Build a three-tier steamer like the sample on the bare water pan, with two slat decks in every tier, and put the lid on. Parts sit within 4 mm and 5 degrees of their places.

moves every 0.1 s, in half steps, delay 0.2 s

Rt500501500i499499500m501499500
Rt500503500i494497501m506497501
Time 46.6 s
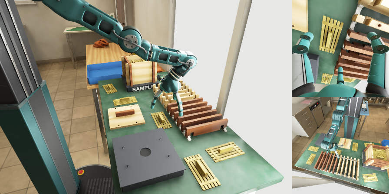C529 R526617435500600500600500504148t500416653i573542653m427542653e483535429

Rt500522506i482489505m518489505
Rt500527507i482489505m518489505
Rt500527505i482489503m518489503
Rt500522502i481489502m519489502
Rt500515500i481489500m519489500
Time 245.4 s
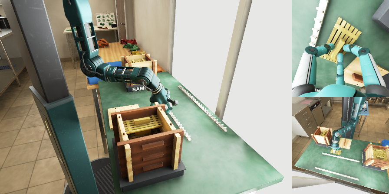C529 R514631431500600500403500476021t500475653i513508652m486508651e435568450

Rt500528481
Rt500527481i485492489m514492489
hold
hold
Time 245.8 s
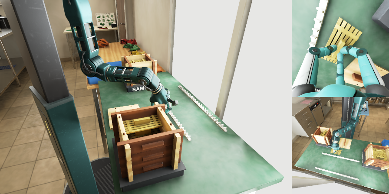C529 R514631431500600500403500476007t500481651i507504648m493504647e435568450

R500500500
hold
hold
R500478500
R498456500500494498500
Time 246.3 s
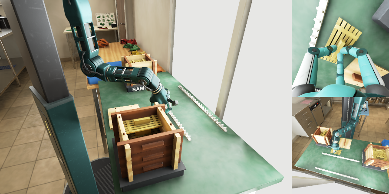C529 R514631431500600499403500476006t500481650i507504647m493504647e435568450

R490442499495468497500
R480438499489440495500
R475436500483422494500
R473438501479412493500
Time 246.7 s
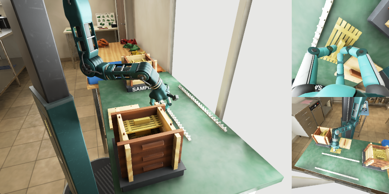C529 R513623430502600498406501466006t500481650i507504647m493504647e434569450

R473442501475410494500
R474448504468412494500
R478458505462414494500
R482468508456416495500
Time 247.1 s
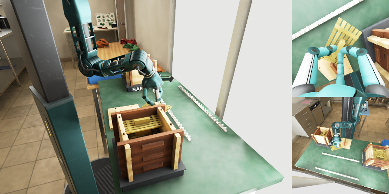C529 R507610430512598486444495418006t500481650i507504647m493504647e432569451

R490474508450420495500
R497480505445426496500
R506482501441430497500
R512482495436432498500
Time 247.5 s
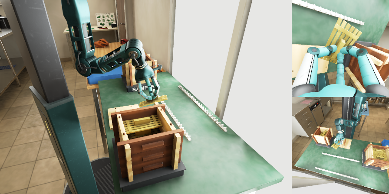C529 R504602431532589468501466406006t500481650i507504647m493504647e428569453

R516474479430436499500
R516466463427442502500
R511444439427444512500
R503422416430444523500
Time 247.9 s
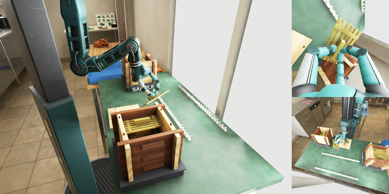C529 R506598430551572453537432436006t500481650i507504647m493504647e421568452

R496416404436444533500
R492422401441446539500
R492426403447448544500
R493428407455450548500
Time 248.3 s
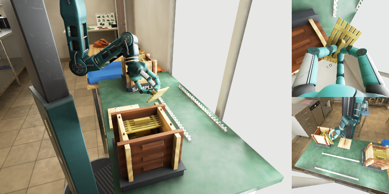C529 R508582412568552448564423507006t500481650i507504647m493504647e422568453

R493440407466452553500
R491456407481454559500
R486468408490452565500
R482482411491444568500
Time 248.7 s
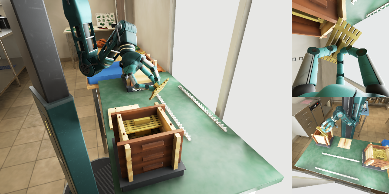C529 R506567393567561458572459556006t500481650i507504647m493504647e436568449

R479498420490438565500
R476514434489432559500
R478530449491426553500
R483542463492420549500
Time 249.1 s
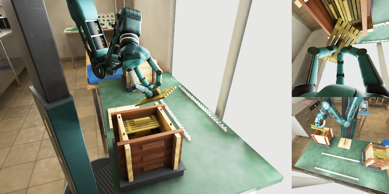C529 R502564374544587477553496585006t500481650i507504647m493504647e453563432

R488550474493422542500
R492552483495434530500
R494544490497452520500
R497524497498476510500
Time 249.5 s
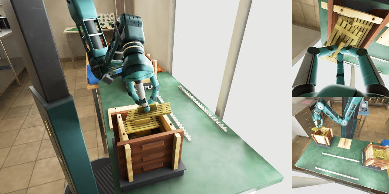C529 R498573366518598490497511599006t500481650i507504647m493504647e453562426

hold
hold
hold
R500500500500500498500
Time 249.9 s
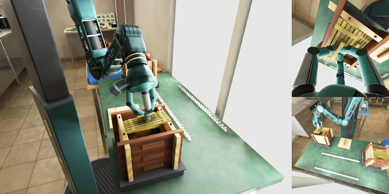C529 R497579365511599492474511596006t500481650i507504647m493504647e451563427

hold
hold
R502512499501500502500
R503524497
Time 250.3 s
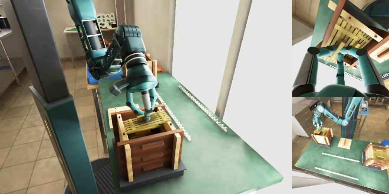C529 R497579365512599492474511596006t500481650i507504647m493504647e451563427

R501522496
R496516499
R496516499
R498520500
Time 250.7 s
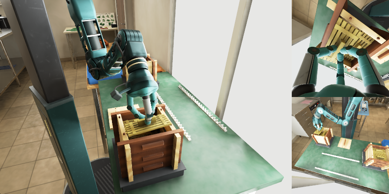C529 R497583364510599493473510596006t500481650i507504647m493504647e451563428

R502522499499500504500
R506522500498500510500
R508522500497500512500
R506524500497500512500
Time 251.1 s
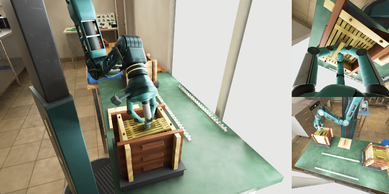C529 R496586364510599493474510596006t500481650i507504647m493504647e450564429

R502524499
R500522500
R498514500
hold
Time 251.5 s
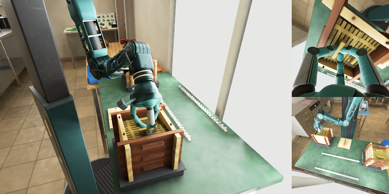C529 R498592364502600491473509596006t500481650i507504647m493504647e451564430

hold
Rt500493500i507504499m493504499
Rt500490500
Rt500488500i507504499m493504499
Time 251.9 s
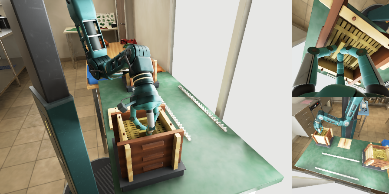C529 R498594364502600491473509596006t500481650i507504647m493504647e450564430

Rt500493501i510506502m490506502
Rt500500502i506503504m495503504
Rt500506503i502501504m498501504
Rt500510502
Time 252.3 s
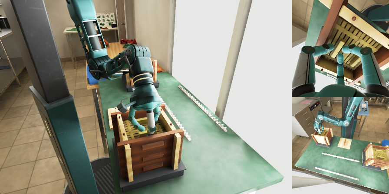C529 R497594364502600491473509596024t500471650i514508646m486508645e450564431

Rt500504501i498499502m502499502
Rt500498500m501499502
Rt500495499
Ri499500501
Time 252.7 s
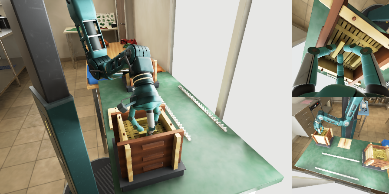C529 R498594363502600491473510596023t500478653i516510650m483510650e450564431

Rt500498500m501500501
R500496500
R500474500
R499448506
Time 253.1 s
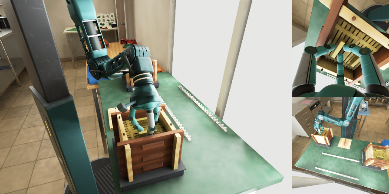C529 R498594364502600491473510596025t500474652i516509652m484509651e450564431

R492440533504502501500
R481448565506504501500
R470460593506504501500
R466474611508504502500
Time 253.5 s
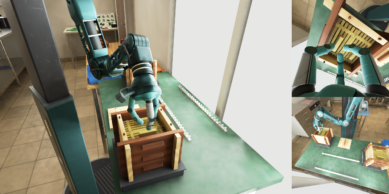C529 R497585366502600492473509596025t500473652i516509652m484509652e452563429

R464496619507504504500
R463516621505506503500
R464536619505506505500
R463552612504504507500
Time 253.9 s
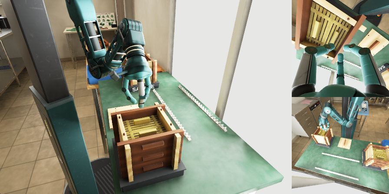C529 R490579389501600495476505597025t500473652i516509652m484509652e446566439

R465566605504504509500
R467576599503504511500
R468584593502502515500
R469588589500500516500
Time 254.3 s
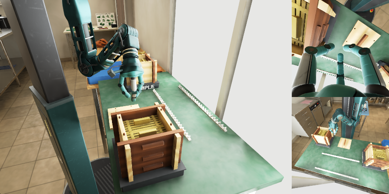C529 R482590413496600497480502598025t500473652i516509652m484509652e429569452

R468592585499498518500
R465590580500496516500
R467576566501494513500
R471558550499494510500
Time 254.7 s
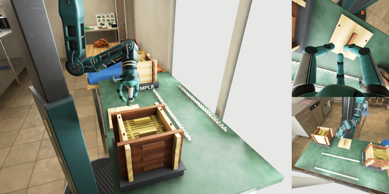C529 R475608433484599496480501598025t500473652i516509652m484509652e416567451

R482534529
hold
R500500500502500500500
hold
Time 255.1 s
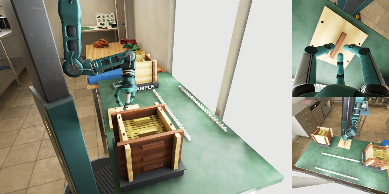C529 R469621444477597493476501597025t500473652i516509652m484509652e414567447

R502500500
hold
hold
hold
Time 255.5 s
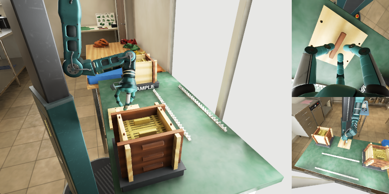C529 R469621444477597494476500597025t500473652i516509652m484509652e414567447

R500514500
R502528500
R502532500
R500528502
R500520502
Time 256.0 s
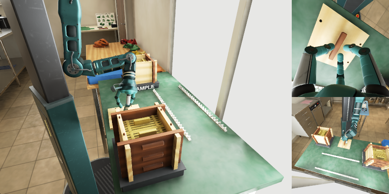C529 R469624444477597494476500597025t500473652i516509652m484509652e414567447

R500512500
R500506500500500500500
R500502500
hold
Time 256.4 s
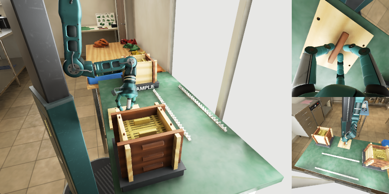C529 R469629444477597494476500597025t500473652i516509652m484509652e415567447

hold
Rt500510500i492495500m508495500
Rt500517497i484491491m516491491
Rt500525489i484491491m516491491
Rt500512499i485491490m515491490
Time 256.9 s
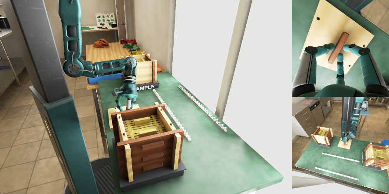C529 R469629444477597494476500597022t500475652i515508652m486508652e415567447

Rt500523491i485491490m515491490
Rt500529483
Rt500530481i488493491m512493491
hold
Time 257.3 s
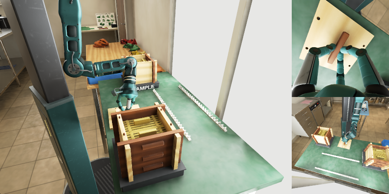C529 R469629444477597494476500597010t500477655i508504649m493504649e415567447

hold
Rt500529483i489493492m511493492
Ri489493492m511493492
Ri489493493m511493493
R500496500
R500478500
R502458499499504498500
R519454490496522483500
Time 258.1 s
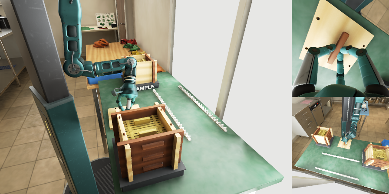C529 R469629444477597494476500597009t500478653i507504649m493504649e415567447

R538458481494544466500
R553460472498560452500
R562462468500568444500
R566462467502572443500
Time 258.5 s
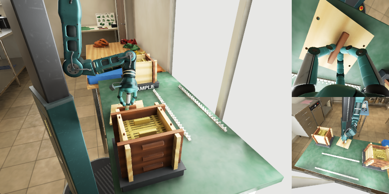C529 R473620442489599495493504600009t500478653i507504649m493504649e414567447

R568460470505570441500
R565456471507568440500
R562456475510568438500
R555460477513570439500
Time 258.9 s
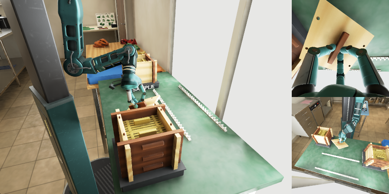C529 R489612435529595492544494589009t500478653i507504649m493504649e415567450

R545466478517572442500
R531474483522574448500
R520480487527574451500
R508482485532576456500
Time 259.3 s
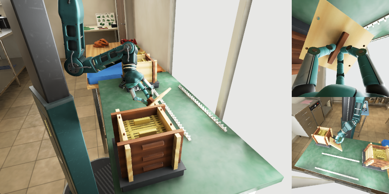C529 R502603429560576476573459554009t500478653i507504649m493504649e416567451

R499482479537576462500
R495476470540574463500
R496468460542574463500
R495460455542574463500
